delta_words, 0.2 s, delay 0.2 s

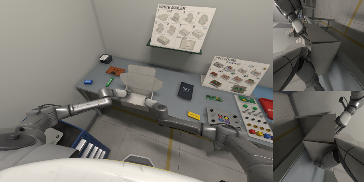R 134 721 474, 35 63 69, -91 4 41, 5, tips 18 45 134, 24 66 134, 6 68 134, -11 68 131. L -105 701 560, 13 61 78, -98 -4 20, 85, tips 7 22 128, 25 -80 136, 6 -77 135, -11 -78 131. Base. Head 10 50. Camera 1551, 0 77 64, 100 0 0

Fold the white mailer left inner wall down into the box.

R right 1 down 3 tipaway 1 close 5t501517493i499496498m500498499r500497499 L right 0 tipaway 0 close 4t500498502i499505499m500501501r500502500 B500500500 E500500
